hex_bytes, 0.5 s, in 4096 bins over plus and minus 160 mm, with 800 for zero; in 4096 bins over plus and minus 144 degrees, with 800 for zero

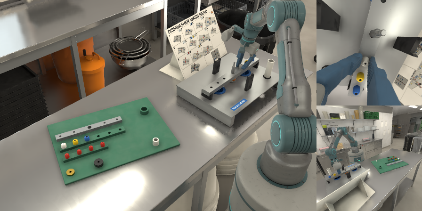R 423 911 1419, -9 99 9, -69 -13 71, 20. Base. Camera 1041, 0 64 77, 100 -1 0

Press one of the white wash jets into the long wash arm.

7FE7F7833800800800A22800800800
